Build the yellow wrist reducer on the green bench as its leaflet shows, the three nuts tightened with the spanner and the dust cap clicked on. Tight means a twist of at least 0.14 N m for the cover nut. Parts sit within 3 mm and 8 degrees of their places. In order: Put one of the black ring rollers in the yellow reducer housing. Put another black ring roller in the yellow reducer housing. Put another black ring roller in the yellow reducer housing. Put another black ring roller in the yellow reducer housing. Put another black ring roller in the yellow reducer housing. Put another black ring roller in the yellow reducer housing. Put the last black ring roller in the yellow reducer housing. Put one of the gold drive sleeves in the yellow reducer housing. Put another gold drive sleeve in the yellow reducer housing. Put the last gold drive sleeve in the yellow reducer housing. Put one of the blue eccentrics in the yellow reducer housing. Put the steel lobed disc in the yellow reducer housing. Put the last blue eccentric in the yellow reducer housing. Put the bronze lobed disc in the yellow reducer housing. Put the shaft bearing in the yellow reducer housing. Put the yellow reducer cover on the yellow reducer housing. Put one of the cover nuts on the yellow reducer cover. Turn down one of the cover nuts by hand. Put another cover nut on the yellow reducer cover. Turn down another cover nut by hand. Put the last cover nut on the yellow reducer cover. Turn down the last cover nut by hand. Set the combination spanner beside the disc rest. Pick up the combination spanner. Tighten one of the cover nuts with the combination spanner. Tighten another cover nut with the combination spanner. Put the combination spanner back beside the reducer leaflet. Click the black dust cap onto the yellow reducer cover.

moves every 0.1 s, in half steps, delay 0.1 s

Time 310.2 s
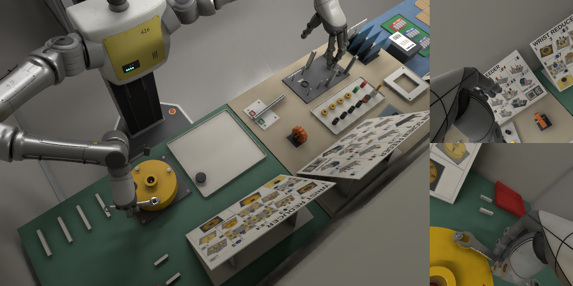C562 R438738318496600494519495402009t516538634i525563635m507563635r489546560e357650338 L578658418500600500440500580104t509510633i525388635m507387635r489387631e565660510

Rt498517494
Rt498517494
Rt498517494
Rt498517494
R496498500t498517494
R490496497t498517494
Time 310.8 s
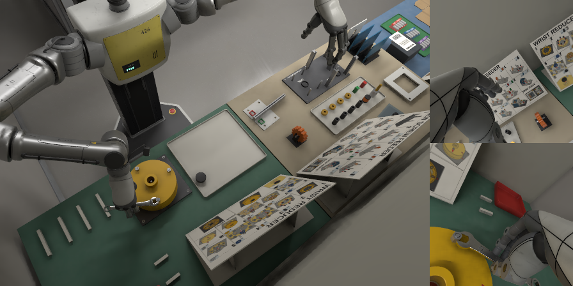C562 R438738318496600494519495402009t516538634i525563635m507563635r489546560e357650338 L578658418500600500440500580104t509510633i525388635m507387635r489387631e565660510

R484496495t498517494
R483498494t498517494
R488498497t498517494
Rt498517494
